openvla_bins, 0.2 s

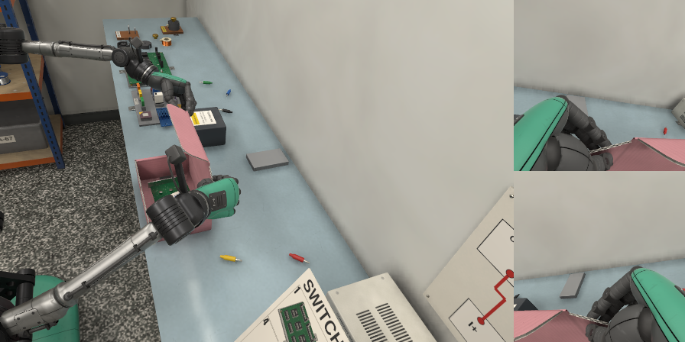R -93 23 783, -28 -15 95, 96 -10 27, 0, tips 15 36 124, 21 51 125, 4 52 125, -13 52 122, -28 51 109. L -193 -155 967, 32 93 -17, -89 23 -40, 1, tips 15 -36 125, 21 -52 126, 4 -52 126, -13 -52 122, -28 -53 109. Base. Camera 742, 11 -74 -67

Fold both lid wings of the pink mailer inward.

125 128 127 123 152 147 0 128 135 125 128 125 127 128 127 127 128 128 128 128 128 128 125 130 127 133 104 109 0 129 121 125 128 131 126 128 131 127 128 128 128 128 129 128 128 128 128
